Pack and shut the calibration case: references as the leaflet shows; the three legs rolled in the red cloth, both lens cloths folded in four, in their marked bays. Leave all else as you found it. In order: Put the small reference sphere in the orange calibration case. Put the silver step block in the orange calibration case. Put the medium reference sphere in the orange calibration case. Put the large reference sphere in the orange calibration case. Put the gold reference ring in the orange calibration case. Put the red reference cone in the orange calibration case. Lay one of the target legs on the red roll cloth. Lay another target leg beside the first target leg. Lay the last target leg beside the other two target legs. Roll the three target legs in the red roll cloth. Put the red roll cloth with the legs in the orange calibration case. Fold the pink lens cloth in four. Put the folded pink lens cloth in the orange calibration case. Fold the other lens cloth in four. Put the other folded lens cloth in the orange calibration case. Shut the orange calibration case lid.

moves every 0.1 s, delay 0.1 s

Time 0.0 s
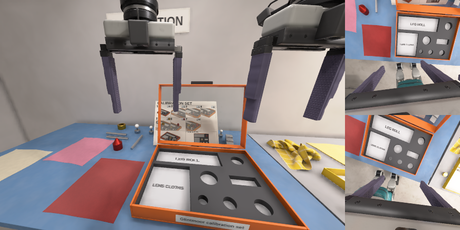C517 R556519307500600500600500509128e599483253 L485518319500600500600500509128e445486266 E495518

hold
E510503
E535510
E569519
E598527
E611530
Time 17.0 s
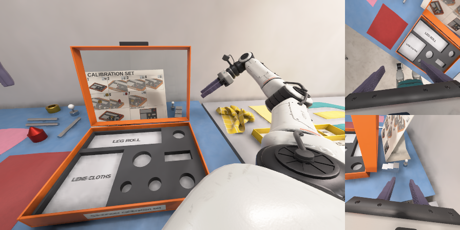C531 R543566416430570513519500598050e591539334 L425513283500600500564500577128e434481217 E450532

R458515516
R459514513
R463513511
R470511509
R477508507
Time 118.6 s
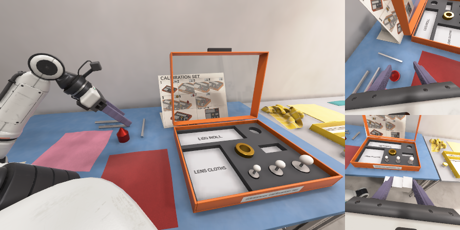C529 R603555256496568573600500505067e607550144 L449565355546582535561500421077e383562290 E545530

L461513503501501499500
L470515503
L486516502
L500516501
L503510501
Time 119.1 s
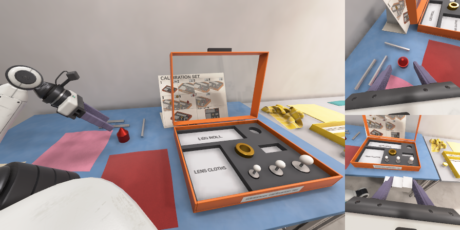C529 R603555256496568573600500505067e607550144 L431572356547581535560500420077e382567278 E545530

L501503500
hold
hold
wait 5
L501503501
L503506503
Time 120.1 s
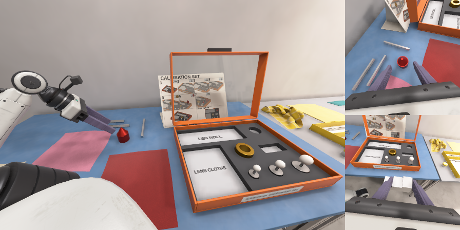C529 R603555256496568573600500505067e607550144 L432575356547581535560500420077e382568277 E545530

L505510504e502505501
L507512505
L508514506
L509516507500500500497
L509517507
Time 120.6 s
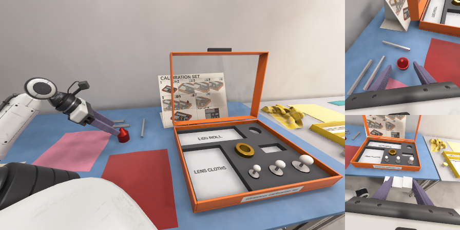C529 R603555256496568573600500505067e607550144 L435581359547581535560500420077e383569277 E545530

L509516507
L508514506
L507513505e502505501
L505510504
L504507503
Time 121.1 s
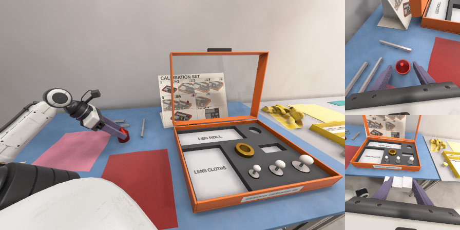C529 R603555256496568573600500505067e607550144 L440589362547581535560500420074e383571278 E545530

L502504502
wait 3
L500500500500500500460
L500500500500500500460
L500500500500500500460
hold
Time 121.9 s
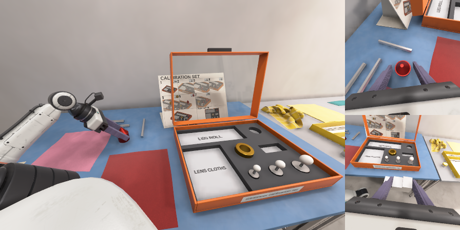C529 R603555256496568573600500505067e607550144 L441591363547581535560500420074e383571278 E545530

L500500500500500500460
L499500500500500500460
L499500500500500500490
L499500500500500500490
L500500500500500500490
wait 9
L502493500
L504484500
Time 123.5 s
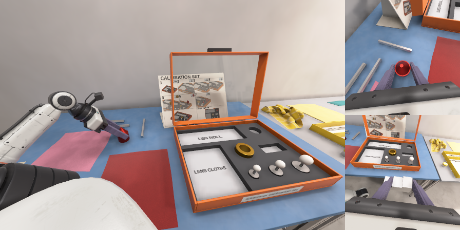C529 R603555256496568573600500505067e607550144 L441591363547581535560500420053e383571278 E545530

L506474501
L509467501e500491519
L516465500e502490525
L524466498
L532473495500501499500
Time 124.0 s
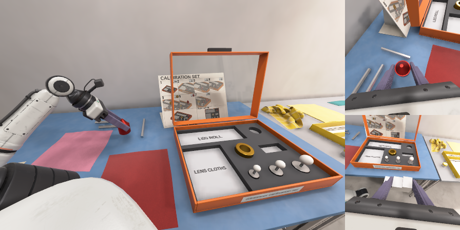C529 R603555256496568573600500505067e607550144 L446577364547581535560500420053e383566287 E545530

L538480493
L541485493501502500500
L543487493501502500500e509485528
L543489492500502499500e511485528
L542489492e512484528
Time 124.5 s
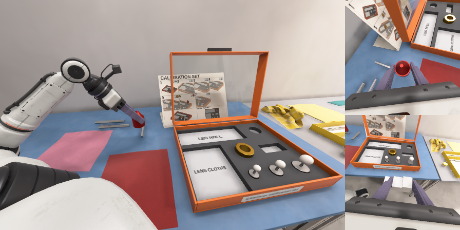C529 R603555256496568573600500505067e607550144 L467567360547581535558501419053e386556302 E545530

L542489492500502499500
L543490492
L543490493
L543491495500501500500
L543493496500502500500
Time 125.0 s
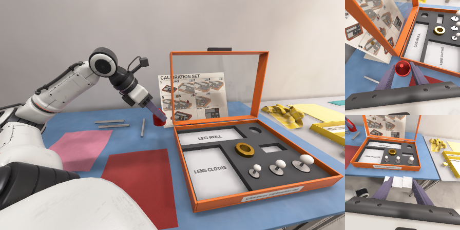C529 R603555256496568573600500505067e607550144 L491561356548581533557500418053e396545318 E545530

L543495497
L544495499
L544496500501501499500e533479521
L544498502e533480518
L543498503
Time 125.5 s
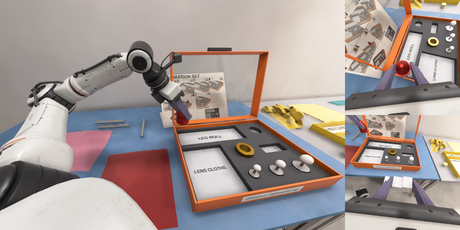C529 R603555256496568573600500505067e607550144 L516559355548581532555500416053e413532333 E545530

L543499503
L543499504
L543500505
L543501505
L543500506e539489505
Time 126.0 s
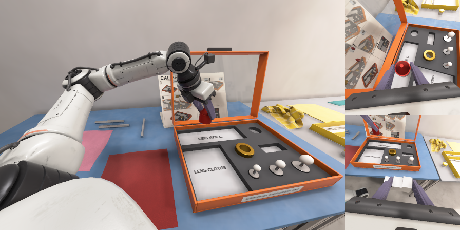C529 R603555256496568573600500505067e607550144 L540560357549581532555500416053e435524341 E545530

L543500506
L543500506
L543501506
L543501506
L542502506
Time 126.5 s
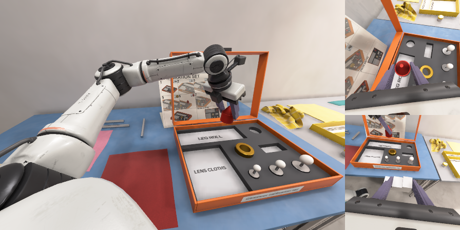C529 R603555256496568573600500505067e607550144 L565561360549581532555500416053e458521342 E545530

L542504507e540500493
L542506508e540500490
L541510509e539505489
L538514511e538509488
L535519512e535511487
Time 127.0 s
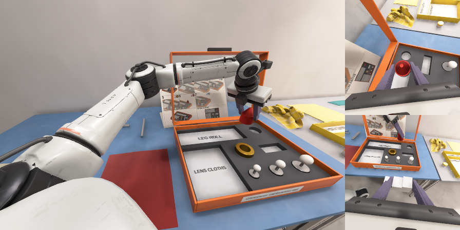C529 R603555256496568573600500505067e607550144 L589566364549581532555500416053e481522338 E545530

L531524513
L527524513
L524521512
L518516510
L512511507
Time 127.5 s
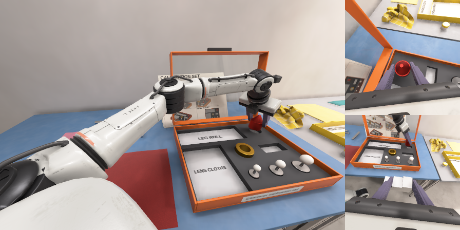C529 R603555256496568573600500505067e607550144 L606578369549581532554500416053e500530329 E545530

L506504505
hold
hold
hold
hold
hold
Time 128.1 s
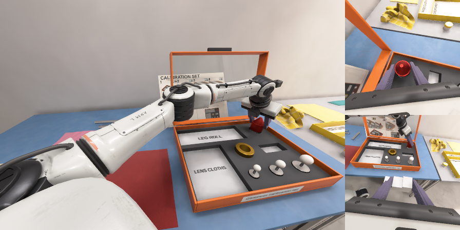C529 R603555256496568573600500505067e607550144 L609582371549581532555500416053e505533326 E545530

L499497500
hold
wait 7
L499499500
L498500499
L498501499
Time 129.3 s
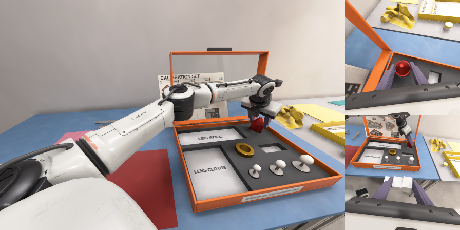C529 R603555256496568573600500505067e607550144 L609581371549581532555500416053e505532326 E545530

L499501500
L500502500
L500502500
L500502500
L499502500
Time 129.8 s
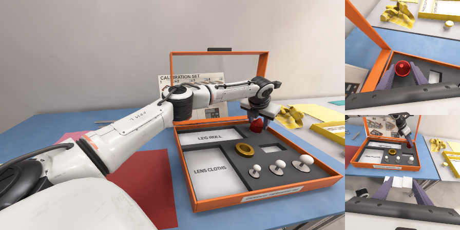C529 R603555256496568573600500505067e607550144 L609583371549581532555500416053e504533327 E545530

hold
hold
L500499499
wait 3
L500500500
L500501500
L499502500
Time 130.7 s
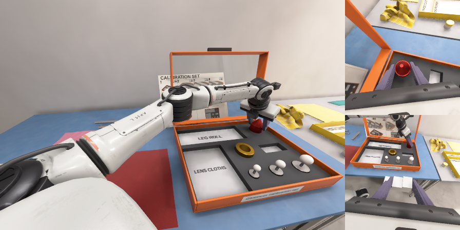C529 R603555256496568573600500505067e607550144 L609584371549581532555501416053e504534327 E545530

L499503499
L499505500
L500505500
L500503500
L500501499
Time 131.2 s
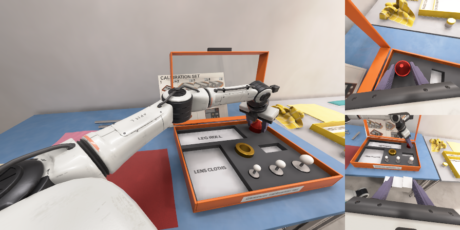C529 R603555256496568573600500505067e607550144 L609587371549581532555500416053e504535327 E545530

hold
hold
L500500500500500500519
hold
L500499500
hold
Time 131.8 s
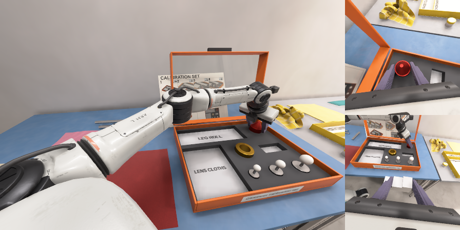C529 R603555256496568573600500505067e607550144 L609588371549581532555500416053e504535327 E545530

hold
hold
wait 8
L499501500
hold
L500500500
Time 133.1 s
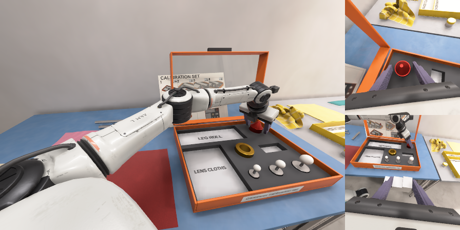C529 R603555256496568573600500505067e607550144 L609587371549581533555501416072e504535327 E545530

hold
hold
L499492499
L498483499
L497473498
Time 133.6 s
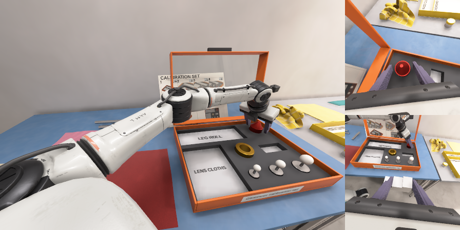C529 R603555256496568573600500505067e607550144 L609585371549581533555501416072e504535327 E545530

L496467497e497481499
L491461497499501500500e492477502
L484461496499501501500
L472470494499502502500
L462480492498503503497
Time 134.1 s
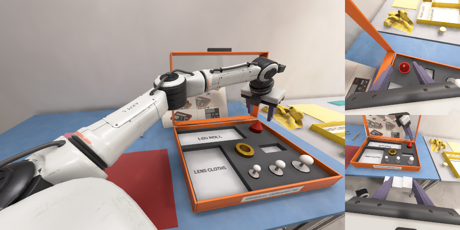C529 R603555256496568573600500505067e607550144 L603567369549581531554500416072e500525329 E545530

L456487492498503504500
L455492492498503505500
L455495492497504505500e460493513
R500499501 L454496492497504504497
R501499506 L453497492497504504500
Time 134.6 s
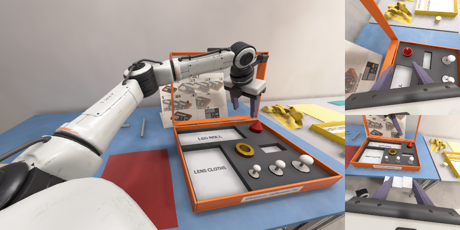C529 R603555256496568573600500505067e607550144 L579561365545585526548501412066e478520338 E545530

R502499513500499500500 L453498491497504505500
R504498521 L454498492498504505500
R505498527500499500500 L454498492498504505500
R506499532501498500500 L453498492497504505500
R507499535501498500500 L453498492497504504496e464501499
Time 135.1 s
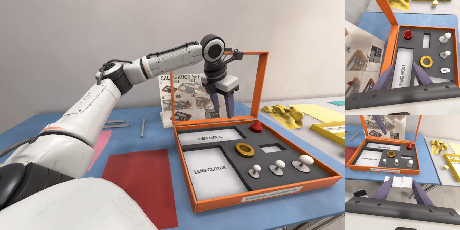C529 R605555267495569573600500507067e612555157 L554559360540589520541502409066e457521342 E545530

R507498536 L453498493497504504500
R507498536500498500500 L453499495498504505494
R507498537 L453500497498505506500
R508498536501498500500 L453500499498505506497
R507498536 L452502502498506505500
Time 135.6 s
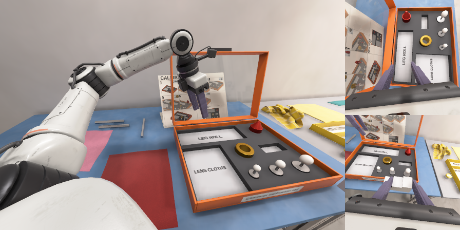C529 R609555287492569572599500511067e616556179 L528558357534593514534502406057e437523341 E545530

R507499536501499500500 L453503505498506505497
R506499537501498500500 L453504508498507506500
R506499536 L454505510498507506497
R504499536501499500500 L456507513499508506500
R503499537501499500500 L457508516499508506497
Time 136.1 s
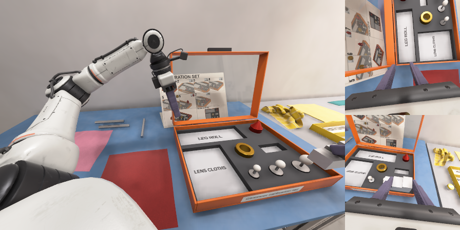C529 R613555308489569572599500515067e615555198 L502560361527596507521501402051e421529337 E545530

R502501537501499500500 L457509518499508506500
R501502537 L457509519499508506497e487504493
R498502536501500500500 L458508519500508506500e488503493
R495504536 L458508519500509506496
R494507535 L458510520500509506500
